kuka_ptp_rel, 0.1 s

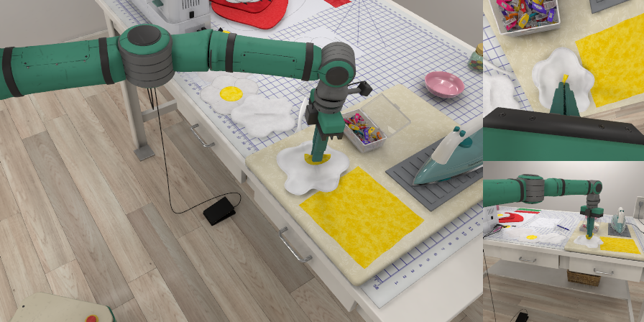R joints 57 91 94 29 86 88 -15, 329 -771 961, 0 0 -100, -95 -32 0, 2. Camera -443 -712 1763, 66 11 -74, 20 -98 2

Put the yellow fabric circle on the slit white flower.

PTP_REL {A1 0.01, A2 -0.06, A3 0.02, A4 -0.03, A5 0.03, A6 -0.07, A7 0.01}
GRIP(17.0)
